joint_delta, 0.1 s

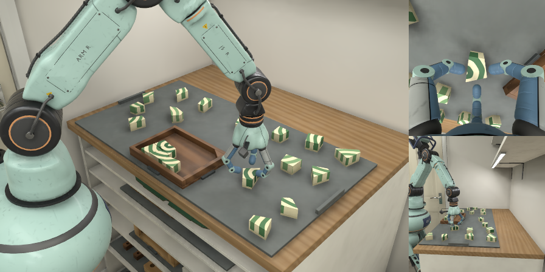R joints 29 34 106 4 36 -122, 425 -239 924, 1 0 -100, 0 100 0, 46, tips 0 -31 133, 27 16 132, -27 16 133. Torso joints 313. Base. Camera -277 -825 1592, 58 63 -52, 72 -69 -3

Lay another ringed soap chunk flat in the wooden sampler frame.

R500508502501489499501t500500500i500500500m500501500 B500500500
